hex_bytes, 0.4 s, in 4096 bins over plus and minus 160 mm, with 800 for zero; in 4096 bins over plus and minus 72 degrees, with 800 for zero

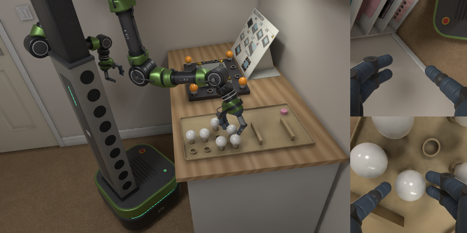R 151 740 849, 0 100 0, -69 0 72, 48, tips 0 -33 145, 12 32 147, -12 32 146. L -451 752 1447, 30 92 25, -70 39 -60, 46, tips 0 32 145, 12 -31 147, -12 -30 147. Base. Camera 1594, -7 61 79, 99 12 0

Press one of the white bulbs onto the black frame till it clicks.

800800800800800800B258008438008007BE7FF8007C97FE800800800800800800A32800800800800800800800800800800800800
